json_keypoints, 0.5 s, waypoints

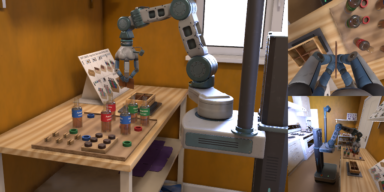R 514 -209 994, 0 0 -100, 93 37 0, 4, tips 0 -11 157, 12 0 157, 0 12 157, -12 0 156. Base. Camera -69 1365 1331, 29 -93 -25, -95 -30 1
{"arm": {"points": [513.2, -209.2, 1114.1, 502.5, -213.1, 994.1, 524.5, -204.2, 994.2], "thumb": [0.0, -11.2, 156.5], "index": [11.8, 0.0, 156.7], "middle": [0.0, 11.6, 156.5], "ring": [-11.6, 0.0, 156.0]}, "base": [0.0, 0.0, 0.000]}

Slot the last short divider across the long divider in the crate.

{"arm": {"points": [491.4, -333.5, 1063.4, 484.3, -340.0, 943.4, 499.3, -326.7, 943.5], "thumb": [0.0, 11.7, 142.3], "index": [-22.1, 0.0, 131.4], "middle": [1.0, -21.4, 131.5], "ring": [19.2, 0.0, 133.1]}, "base": [-0.1, 0.0, 0.000]}
